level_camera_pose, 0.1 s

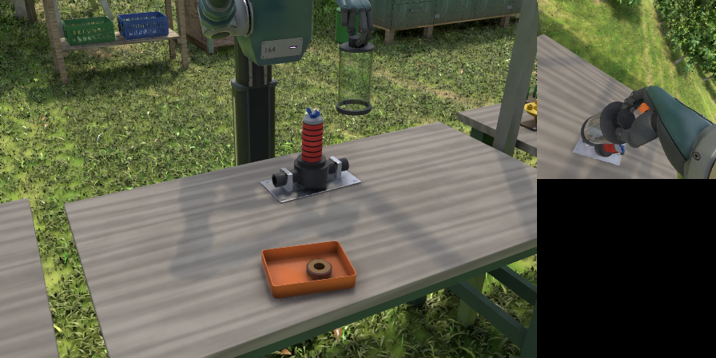R 225 336 1395, 1 100 0, 35 -1 -94, 34, tips 15 23 124, 24 72 125, 6 72 125, -10 42 56, -22 41 51. Base. Camera 738, 0 47 88, 100 1 0
R556584599501600500535499406034t500500500i500500500m500500500r500500500l500500500 B500500500

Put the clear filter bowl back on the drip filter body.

R548577596501600500532500405019t502527491i498485496m499485495r500502499l501500500
